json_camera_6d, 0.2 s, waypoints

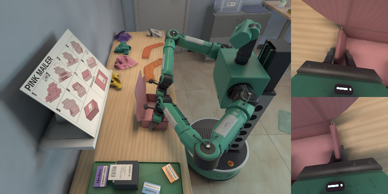R 73 23 1281, -31 65 69, 14 -69 71, 9. L 38 180 1106, -34 71 61, 14 -61 78, 37. Base. Camera 1734, -5 -72 -70
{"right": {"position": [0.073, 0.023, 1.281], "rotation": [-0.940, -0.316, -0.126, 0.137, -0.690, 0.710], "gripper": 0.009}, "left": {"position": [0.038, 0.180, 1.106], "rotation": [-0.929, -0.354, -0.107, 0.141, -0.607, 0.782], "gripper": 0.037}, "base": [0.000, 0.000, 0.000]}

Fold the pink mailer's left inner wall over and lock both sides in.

{"right": {"position": [0.074, 0.025, 1.285], "rotation": [-0.938, -0.321, -0.129, 0.139, -0.692, 0.709], "gripper": 0.000}, "left": {"position": [0.036, 0.183, 1.104], "rotation": [-0.933, -0.336, -0.131, 0.130, -0.651, 0.748], "gripper": 0.022}, "base": [0.000, 0.000, 0.000]}
